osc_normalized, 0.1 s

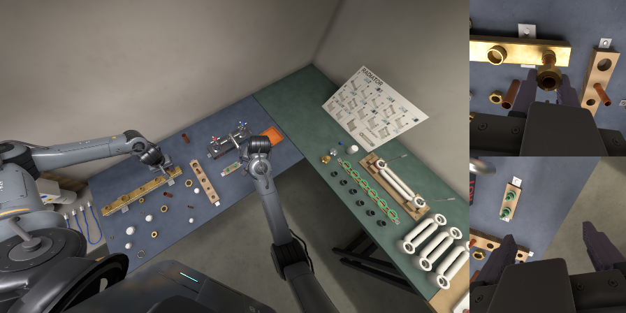R 462 33 231, 0 0 -100, 0 -100 0, 94. L 311 433 132, 0 0 -100, 74 -68 0, 30. Base. Head 22 69. Camera 212 21 945, 34 14 -93, 37 -93 0

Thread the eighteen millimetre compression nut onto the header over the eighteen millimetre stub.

[0.000, 0.000, 0.000, 0.000, 0.000, 0.000, -1.00, -0.001, 0.000, -0.046, 0.000, 0.000, 0.000, 1.00, 0.000, 0.000, 0.000, 0.000, 0.000]
